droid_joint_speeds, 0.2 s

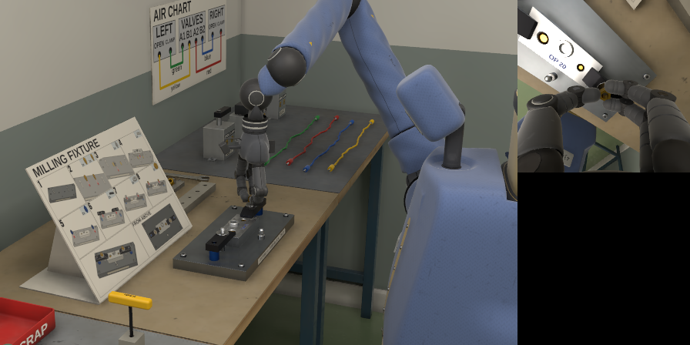R joints 149 23 -110 125 -62 45 -105, 509 -7 76, 2 0 -100, 48 -88 1, 3, tips 0 -16 159, 15 10 160, -15 10 160. Torso joints 306. Base. Camera 134 1724 766, 19 -92 -33, -98 -21 2

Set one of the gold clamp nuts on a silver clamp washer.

[-0.12, 0.01, 0.14, -0.03, -0.19, -0.01, 1.72, 1.00, 0.000, 0.000, 0.000, 0.000, 0.000, 0.000, 0.000, 0.000, 0.000, -0.002, 0.000, 0.000, 0.00]
